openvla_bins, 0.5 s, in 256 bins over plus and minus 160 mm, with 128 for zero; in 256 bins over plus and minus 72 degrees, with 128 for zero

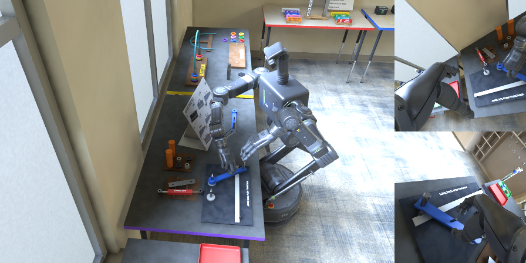R 169 201 1707, 0 78 63, 47 56 -69, 42, tips 15 19 124, 24 76 125, 6 75 125, -10 41 62, -22 40 56. L 256 96 1369, 0 77 63, 99 -7 10, 96, tips 15 12 123, 21 -106 124, 4 -106 125, -13 -107 122, -28 -104 102. Base. Camera 1313, 0 -77 -63

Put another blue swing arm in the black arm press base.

117 53 107 128 128 128 112 128 128 128 128 128 128 128 128 128 128 128 130 128 128 130 128 128 128 128 128 128 255 128 128 128 128 128 128 128 128 128 128 128 128 128 128 128 128 128 128
